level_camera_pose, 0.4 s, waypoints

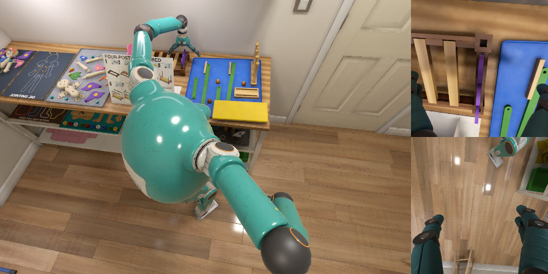R 215 959 168, 0 100 1, -2 -1 100, 126, tips 0 -75 146, 12 74 147, -12 74 147. L -197 938 1201, -7 100 1, 99 7 -13, 126, tips 0 101 127, 12 -102 129, -12 -102 129. Base. Camera 1024, -5 86 51, 100 5 0
R554740292500600501498499600126t500500500i500500500m500500500 L451734550493600501599507487126t500500500i500500500m500500500 B500500500

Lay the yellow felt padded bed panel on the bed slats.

L454725547492600500599508492126t500487511i500515510m500515510
